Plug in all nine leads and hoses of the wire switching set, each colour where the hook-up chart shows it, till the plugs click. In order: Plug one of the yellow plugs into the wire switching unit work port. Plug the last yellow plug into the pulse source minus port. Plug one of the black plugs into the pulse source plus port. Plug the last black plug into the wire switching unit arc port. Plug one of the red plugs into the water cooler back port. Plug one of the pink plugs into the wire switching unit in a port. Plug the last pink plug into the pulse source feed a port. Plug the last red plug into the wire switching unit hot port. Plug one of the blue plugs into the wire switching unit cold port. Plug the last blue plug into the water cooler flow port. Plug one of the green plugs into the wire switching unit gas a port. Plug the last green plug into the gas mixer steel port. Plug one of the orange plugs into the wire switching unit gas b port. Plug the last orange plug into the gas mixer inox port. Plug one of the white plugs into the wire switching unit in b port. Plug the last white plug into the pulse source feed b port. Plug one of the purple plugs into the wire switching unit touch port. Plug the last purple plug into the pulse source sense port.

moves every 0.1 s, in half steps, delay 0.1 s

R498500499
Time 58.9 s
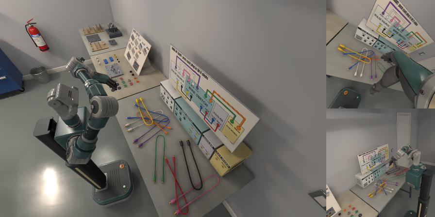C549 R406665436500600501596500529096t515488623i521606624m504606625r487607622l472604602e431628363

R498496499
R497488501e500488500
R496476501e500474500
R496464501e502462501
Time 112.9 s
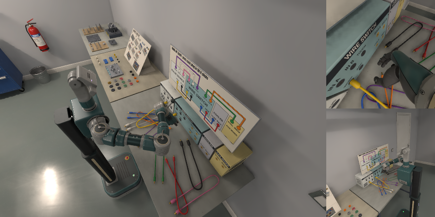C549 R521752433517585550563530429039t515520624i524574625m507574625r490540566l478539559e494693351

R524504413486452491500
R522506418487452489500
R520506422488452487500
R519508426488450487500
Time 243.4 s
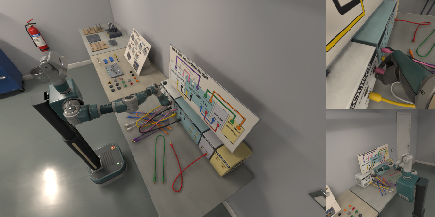C549 R514753485544581538545517413005t516533624i515560626m507545563r489543556l478542551e444685420

R515496512500506500500
R515498512501506498500
R514498509
Rt506537481
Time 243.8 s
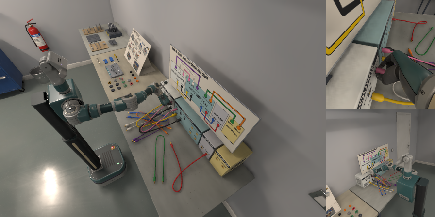C549 R515753486545582536541517410004t514534623i515561626m507545563r489543556l478542551e442686424

R501502503500500500500
R500500500500498500500
hold
R501500503501498498500
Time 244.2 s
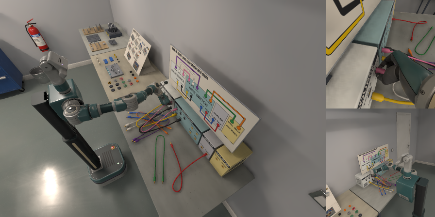C549 R515753486544582536541517411004t514534623i515561626m507545563r489543556l478542551e442686424

hold
R503500503
Rt505536482i508461478
R502500501501496498500t502518494i503480493
Rt501500500i500500501
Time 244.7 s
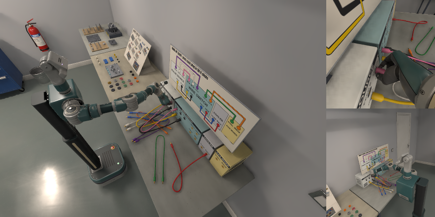C549 R515753486545582537542517411004t514534623i515561626m507545563r489543556l478542551e442686423

Rt500499500i500501500
Rt500499500i500501500
Rt500499500i500501499
R494496498t501498499i500503499
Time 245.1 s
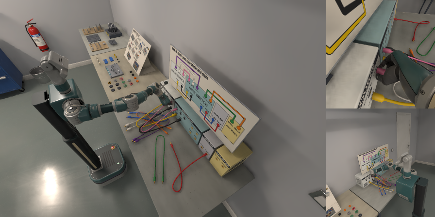C549 R515753486544581538543517412008t513531624i515564626m507545563r489543556l478542551e443686423

R491486497t501491500i500509499m500501503r500500503l500499501
R484470492t502494500i500505500m500500504r500500504l501498505
R469454486t501495501i500504500m500500506r500499504l500499504
R453444476m499500506r501496505l501498504
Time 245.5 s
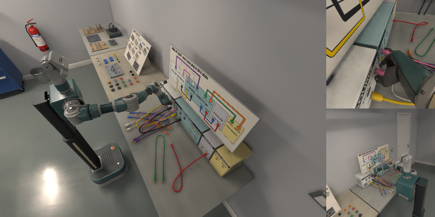C549 R513749485545581538544517412018t515524624i515570625m507545566r490543559l478540554e443684420

R435446467m499499505r501497504l501498503
R418456457m500500502r500498503l501499503
R412468455i500499500m500500502r500500502
R416476456m500500502r500500502l500500502
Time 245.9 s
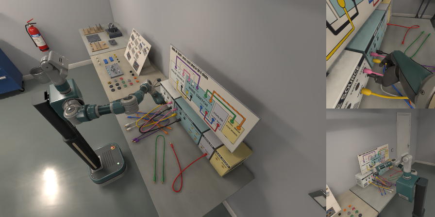C549 R499739477545581538544517412020t515523624i515571625m506545571r490539564l479539558e445674408

R430482465
R448488474r500501501l500500501
R469494486m500499501
R485498494
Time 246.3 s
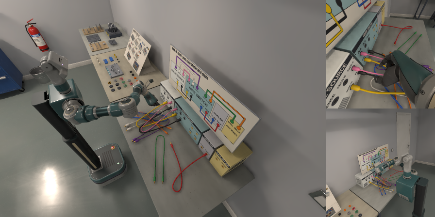C549 R486735470545581538544517412019t515523624i515571625m506544573r490540566l478539559e445670398

hold
R496498500
hold
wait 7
B499495500
